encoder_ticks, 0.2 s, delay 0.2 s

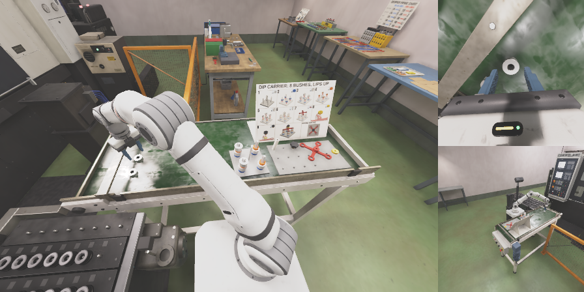R joints -50 43 73 0 65 0, 478 495 58, 0 -1 -100, 77 -64 0, 54. Torso joints 517. Base. Head -6 48. Camera 2 142 597, 66 -7 -74, -10 -100 0
1480,2534,2874,2047,2789,2045,54,517,0,0,2048,1983,2595

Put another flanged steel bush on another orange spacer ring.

1480,2554,2895,2046,2747,2015,54,517,0,0,2048,1983,2595
